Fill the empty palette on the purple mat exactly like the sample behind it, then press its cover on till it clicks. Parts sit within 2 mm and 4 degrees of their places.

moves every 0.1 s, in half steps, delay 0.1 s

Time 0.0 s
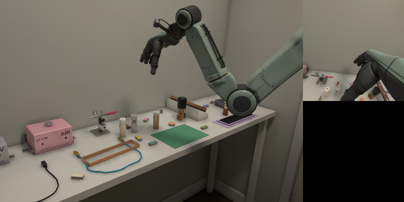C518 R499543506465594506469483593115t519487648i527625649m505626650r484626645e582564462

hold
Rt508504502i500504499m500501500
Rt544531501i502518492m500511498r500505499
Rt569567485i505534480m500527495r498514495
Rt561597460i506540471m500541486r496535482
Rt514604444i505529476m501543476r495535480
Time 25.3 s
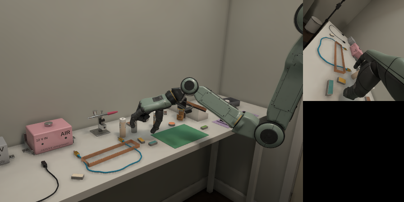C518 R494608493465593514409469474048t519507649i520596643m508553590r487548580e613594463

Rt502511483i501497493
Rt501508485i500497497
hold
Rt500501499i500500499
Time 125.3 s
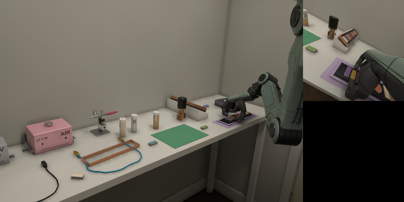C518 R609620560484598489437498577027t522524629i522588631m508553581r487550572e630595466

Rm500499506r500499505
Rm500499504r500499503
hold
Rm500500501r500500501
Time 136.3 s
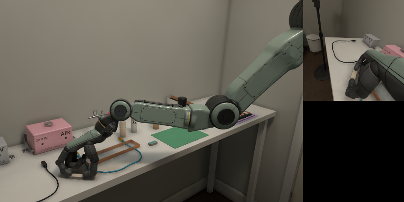C518 R444623424496594466400498507020t522529628i523583630m508552589r487548580e563572452

Rt500498500i500499500
Rt500501499i500498499m500500499r500500499
Rt501503499i501496498m500500496r500500496
Rt501506499i501494498
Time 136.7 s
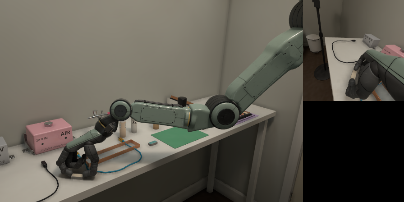C518 R444623424496594466400498507019t522529628i523580630m508552589r487548579e563572452

R501488502m500500496r500500496
R501470502i501493498m500500496r500500497
R514462510504502502500m500500496r500500497
R535466525510506508500t499506498m500500496r500500497
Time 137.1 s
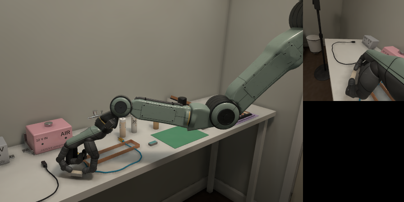C518 R445619425495594466400498508018t523529629i523581631m508552583r487548574e563572452

R555472541512510511500m500500496r500501497
R564474551513510513500
R570478557516512514500m500500497r500501497
R579480566516514514500
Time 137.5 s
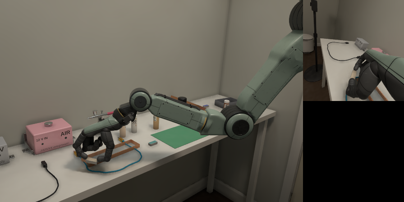C518 R456612435484596476402487514018t522529630i523581631m508552579r487549571e577582453

R588480574516516514500m500501498r500501497
R593480580516516514500
R593480585515516512500
R592482586513514508500t500506497m500501499r500502499
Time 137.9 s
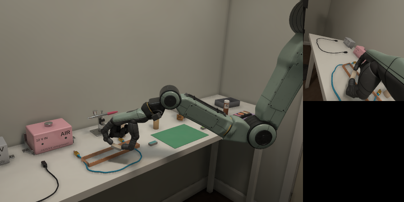C518 R476607452471595490406474524018t522529630i523581631m508553577r487550568e599591455

R590484587512514507500
R589486585509516503500
R588486588508516502500
R587484589507516500500
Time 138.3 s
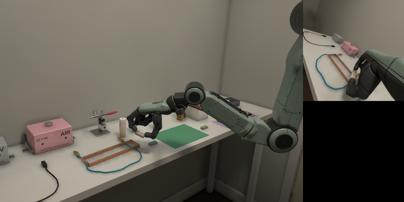C518 R495604472466594501411468532019t522530629i523581631m508554576r487552567e619595457

R587486589506514498500
R587488589503514498500
R588488591503516498500
R587490589504516495500
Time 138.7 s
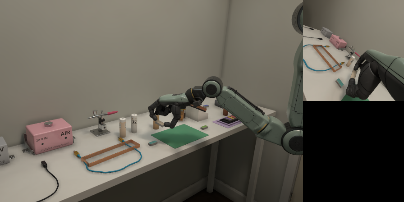C518 R515600492466594507415466541019t522530629i523581631m508554576r487552567e632596454

R584492586501514494500
R582494583498514494500
R582496578497514492500
R581498574497514492500
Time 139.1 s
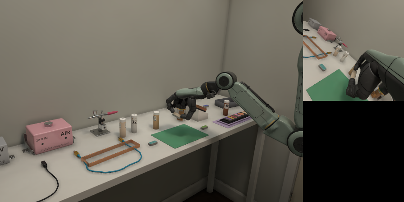C518 R533598510470595510419469550019t522530629i523581631m508554576r487552567e638595449

R581502569498512494500
R581506566497512495500
R584510563494514494500
R587512560494514494500
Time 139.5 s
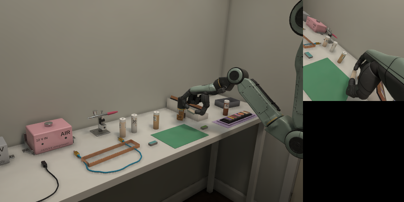C518 R552599525474596509423474558019t522530629i523581631m508554576r487552567e636595446

R589516557494512494500
R591518553493512497500
R591522553492514498500
R593526552491514497500
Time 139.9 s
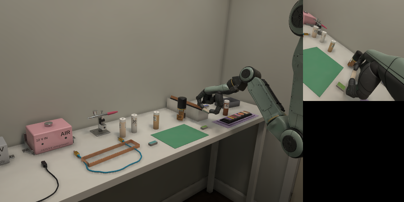C518 R572603537476597506428478566019t522530629i523581631m508554576r487552567e632595445

R593528552490512495500
R591530553488512496500
R583534551488512496500
R563538542489510498500
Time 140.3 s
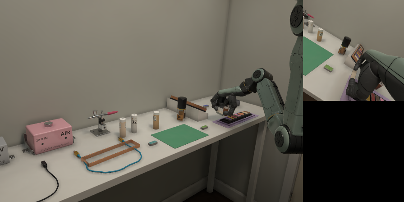C518 R594610549478598499435487575019t522530629i523581631m508554576r487552567e628596453

R539538534492506498500
R519532521496504498500
R506524506
R500512500501500497500
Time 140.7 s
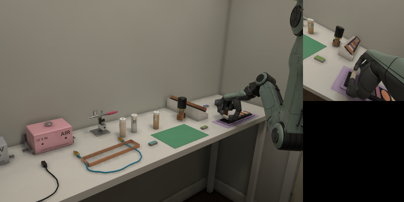C518 R599617554478598495438490577019t522530629i523581631m508554576r487552567e628596457

R499504498
hold
hold
hold
hold
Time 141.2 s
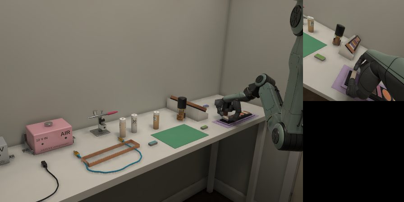C518 R599618554480598495437490577019t522530629i523581631m508554576r487552567e628596456

hold
R501502502502500499500
R501506502503500498500
R500506500
hold
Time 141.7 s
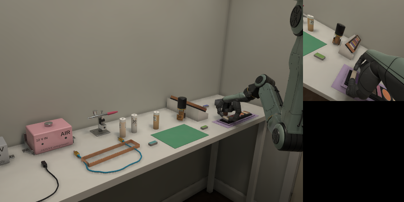C518 R599619554481598497437490577019t522530629i523581631m508554576r487552567e628596455

R500502496498500501500
R498502494495500503500
R501504497490500507500
R502506503482500509500
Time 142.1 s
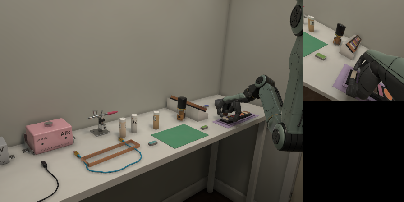C518 R599619553478597493437491578018t522530629i523581631m508554576r487552567e628596456

R502508506479500509500
R502506506484500508500
R502502503492500505500
hold
